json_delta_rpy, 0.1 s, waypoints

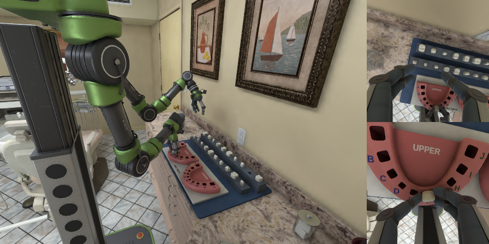R 406 110 66, 9 -5 -99, 24 -97 7, 20, tips 0 -19 143, 12 18 146, -12 19 145. L 635 224 267, 26 0 -97, 13 -99 4, 52, tips 0 35 145, 12 -34 147, -12 -34 147. Base. Camera 108 -760 634, 35 86 -37, 93 -38 1

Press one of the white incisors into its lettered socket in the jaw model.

{"right": {"position": {"x": 12.8, "y": -16.8, "z": 33.6}, "rotation": {"roll": 0.3, "pitch": -0.9, "yaw": 0.0}, "grip": 0.40, "thumb": {"thumb_x": 0.0, "thumb_y": -16.9, "thumb_z": 2.1}, "index": {"index_x": 0.0, "index_y": 14.0, "index_z": 1.0}, "middle": {"middle_x": 0.0, "middle_y": 13.0, "middle_z": 1.0}}, "left": {"position": {"x": -0.3, "y": -0.2, "z": 0.1}, "thumb": {"thumb_x": 0.0, "thumb_y": 1.0, "thumb_z": 0.1}, "index": {"index_x": 0.0, "index_y": -0.4, "index_z": -0.6}, "middle": {"middle_x": 0.0, "middle_y": -0.4, "middle_z": -0.6}}, "base": {"forward": 0.0, "left": -0.1, "turn_left": 0.0}}
